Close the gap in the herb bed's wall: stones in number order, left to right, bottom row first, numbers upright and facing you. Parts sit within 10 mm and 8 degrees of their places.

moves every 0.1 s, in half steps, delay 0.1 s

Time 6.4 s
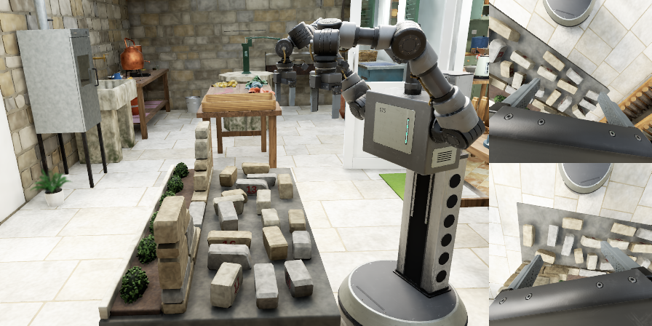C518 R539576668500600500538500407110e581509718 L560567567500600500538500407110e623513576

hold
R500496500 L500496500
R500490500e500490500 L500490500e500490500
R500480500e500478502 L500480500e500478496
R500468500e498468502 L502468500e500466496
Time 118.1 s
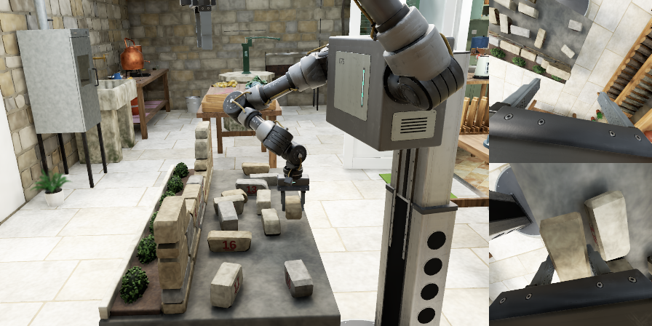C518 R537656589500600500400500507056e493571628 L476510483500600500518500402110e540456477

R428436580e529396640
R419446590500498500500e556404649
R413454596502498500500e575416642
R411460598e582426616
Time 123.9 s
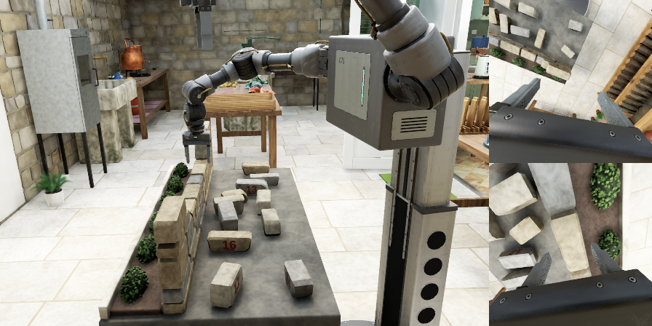C518 R448630655500600504400500505079e501534662 L476510483500600500518500402110e539455476

R579482556500538500500
R598516571498550500500
R612534578498558502500
R614538578498564502500
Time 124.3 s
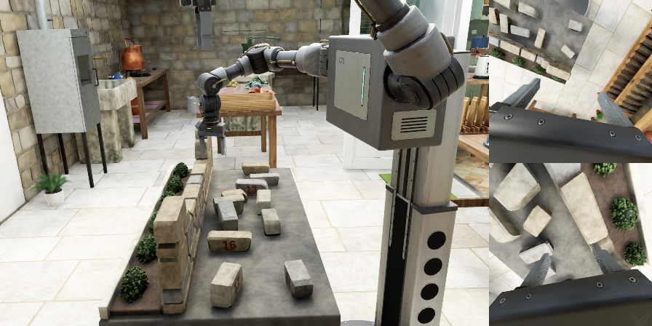C518 R465627667500600503406499535079e515531676 L476510483500600500518500402110e539455476

R616538578498568502500
R616538580498570502500
R608540584500570502500
R599544591500570500500
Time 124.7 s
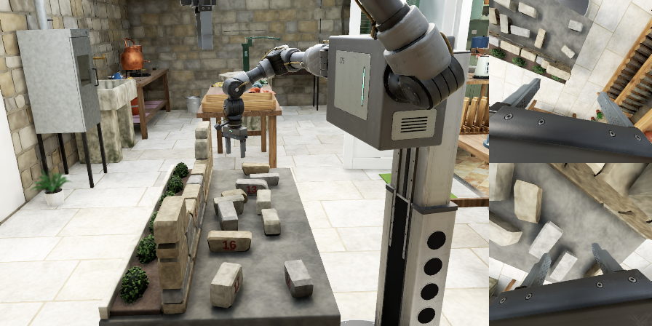C518 R489635683500600502433498574079e538534690 L476510483500600500518500402110e539455476

R581550604498568500500
R560554617498564502500
R544558624498560502500
R534558624500554502500
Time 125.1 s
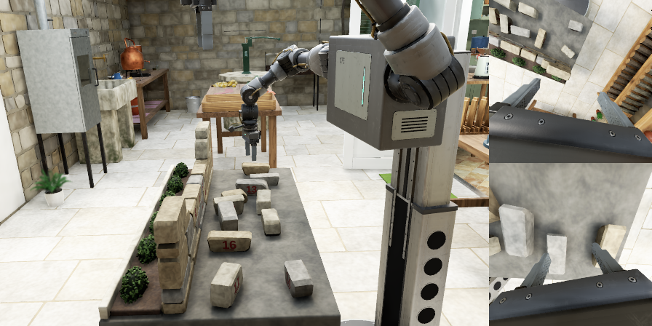C518 R504646706500600501475499597079e549535694 L477510483500600500518500402110e539455476

R524550609500542500500
R519542591500530500500
R513528561502516500500
R508516532502506500500
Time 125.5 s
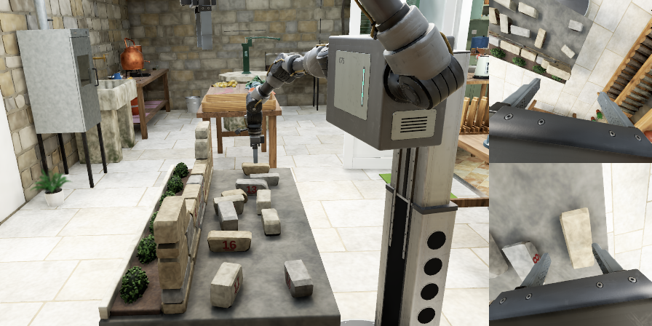C518 R509656727500600500503500600079e542543691 L476510483500600500518500402110e539455476

R503506512
hold
hold
hold
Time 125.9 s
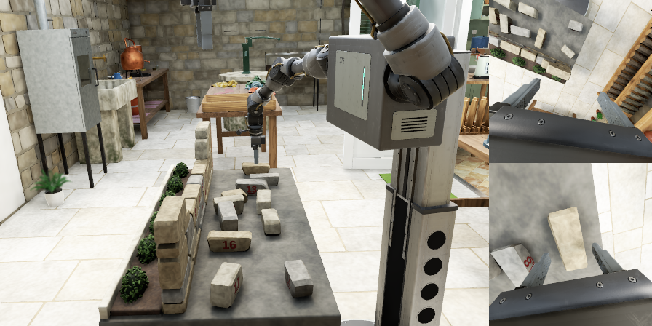C518 R510657730500600500504500600079e540546689 L476510483500600500518500402110e539455476

hold
hold
R496518502
R492536504500500502500
R492548502
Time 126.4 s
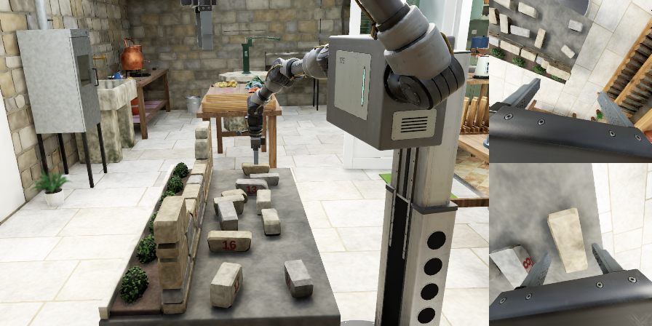C518 R509660730500600500504500600079e540547689 L477510483500600500518500402110e539455476

R496546502
R498546500
R500542500500500500465
R500530498
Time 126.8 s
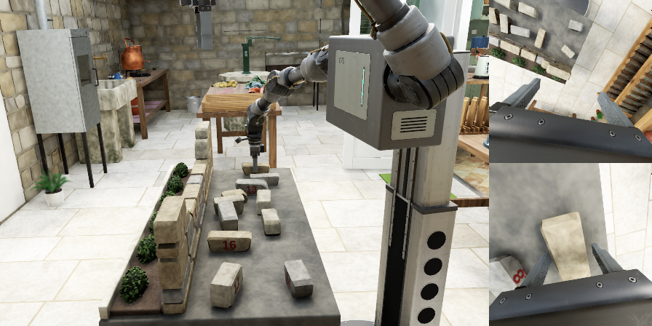C518 R508669730500600500504500600079e536558684 L476510483500600500518500402110e539455476

R500514500
R500504500
hold
hold
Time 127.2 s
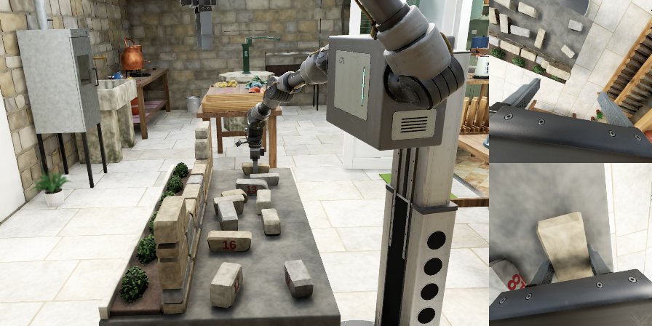C518 R509672730500600500504500600056e535564682 L476510483500600500518500402110e539455476

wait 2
R498476496
R497450486500502500500
R494424462500508500500
R490410425500512500500
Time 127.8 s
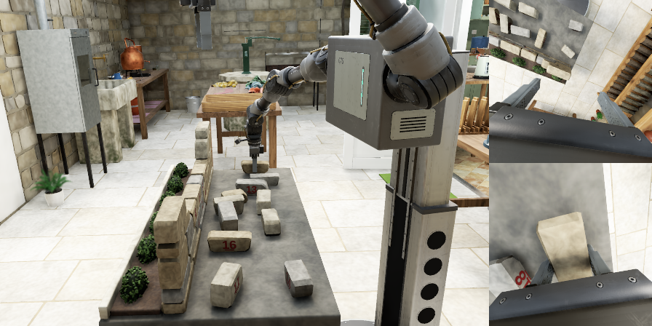C518 R508667729500600500505500600056e536557685 L476510484500600500518500402110e539455476

R484414391500518500500
R479430371498522500500
R475448361498526500500
R473460358498530500500
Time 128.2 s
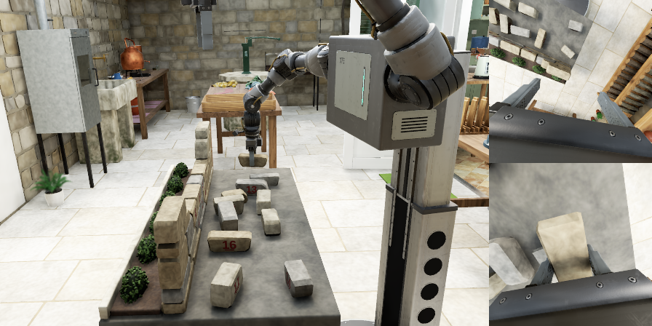C518 R505653706500600500519500598056e545539692 L477510483500600500518500402110e539455477

R471464358498532500500
R471466356498534500500
R473464354498534500500
R475464355498536500500
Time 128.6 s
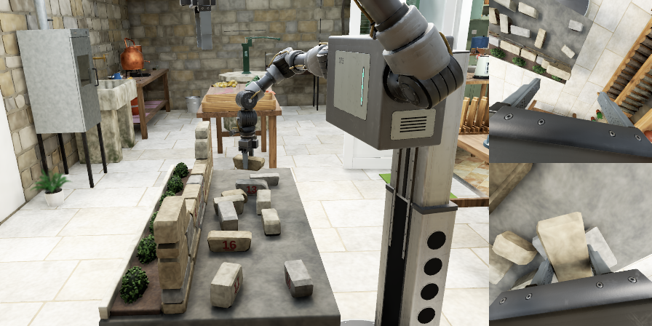C518 R500648682500600500538500592056e545537692 L476510483500600500518500402110e539455477

R473464356498536500500
R473466356498538500500e422508464
R473468358498538500500
R473466358500538500500
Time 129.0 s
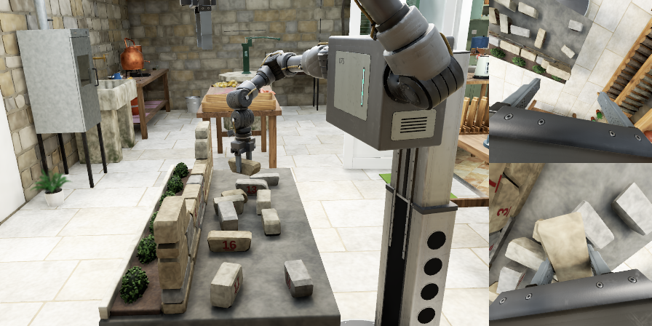C518 R495642652500600499561501579056e533539687 L476510483500600500518500402110e540455477

R475466359500538498500
R475466357498538500500
R473466356498538500500e400504411
R469466358498538500500e399490397
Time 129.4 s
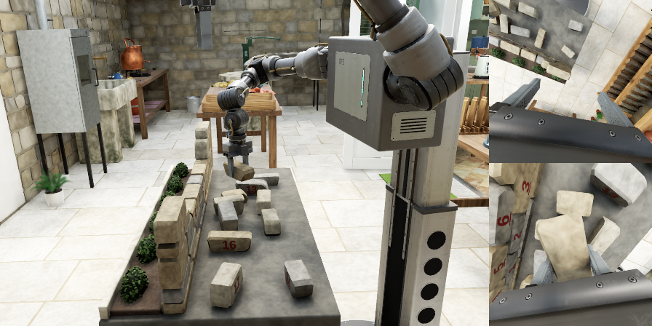C518 R489635620500600499582501557056e514542674 L476510483500600500518500402110e540456477

R463466360498538498500e400476381
R455466363498538498500e410462377
R445466367500536500500e422462374
R436466373500534500500e438474377
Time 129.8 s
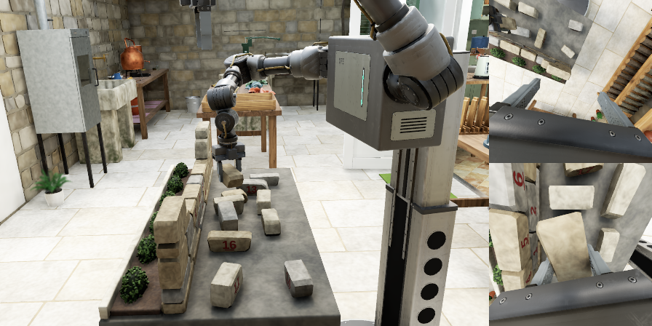C518 R480630592500600498594500533056e494538651 L476510483500600500518500402110e540455477

R426468382498530500500e450482379
R414470387498530500500e462466380
R405476393498528500500e468466374
R401480399500524502500
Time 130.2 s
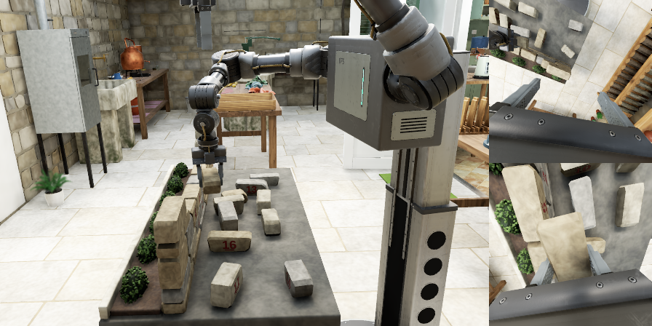C518 R464625568501600498599499512056e483533625 L476510483500600500518500402110e540455477

R412490411500518502500
R430502428500512502500
R458512458
R483514483
